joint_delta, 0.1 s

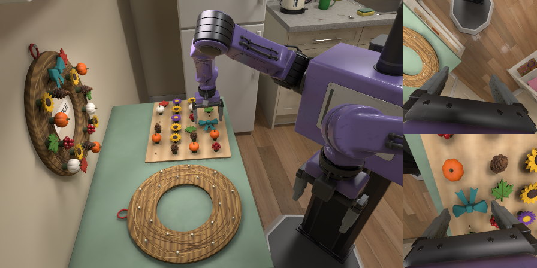R joints 126 14 -67 132 93 -52 6, 155 -536 54, 0 0 -100, 81 -59 0, 94. L joints 134 30 68 116 98 92 -133, 383 54 253, 0 0 -100, 0 100 0, 94. Torso joints 731. Base. Camera 769 146 738, -49 -59 -64, -74 67 -5

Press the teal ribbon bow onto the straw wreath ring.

R489522524494526522471500 L500501499501500499500500 B500500500
